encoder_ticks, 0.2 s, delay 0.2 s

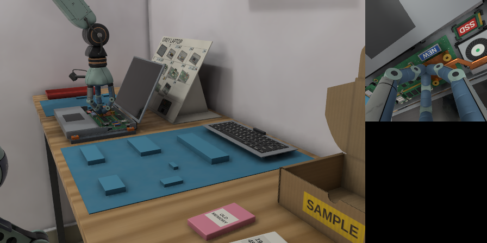R joints -2 10 124 -1 36 -25, 360 15 40, 0 0 -100, 89 46 0, 0, tips 0 -9 145, 7 4 145, -7 4 145. Torso joints 211. Base. Camera 100 -1183 345, 41 87 -28, 90 -43 -2
2022,2164,3457,2039,2458,1769,0,0,-9,145,7,4,145,-7,4,145,211,0,0,2048

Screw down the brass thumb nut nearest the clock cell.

2024,2169,3457,2042,2454,2394,0,0,-1,141,-5,-3,137,4,-3,137,210,0,0,2048
